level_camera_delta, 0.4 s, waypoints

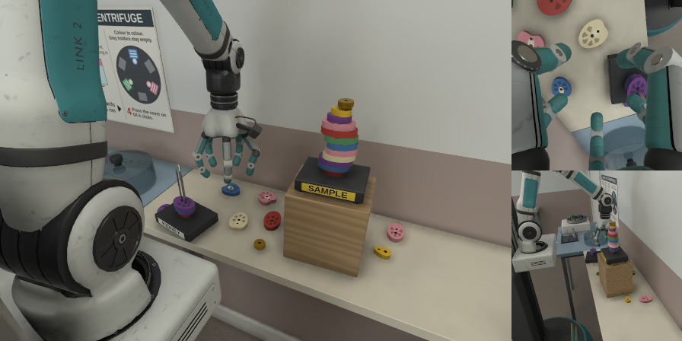R -82 374 641, -5 100 -7, -99 -4 16, 86, tips 0 -57 147, 46 -15 147, 28 39 147, -28 39 147, -45 -15 147. Camera 523, -2 51 86, 100 3 0

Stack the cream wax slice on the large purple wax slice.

R511527488503489498485t500512500i495502500m497496500r503496500l504501500
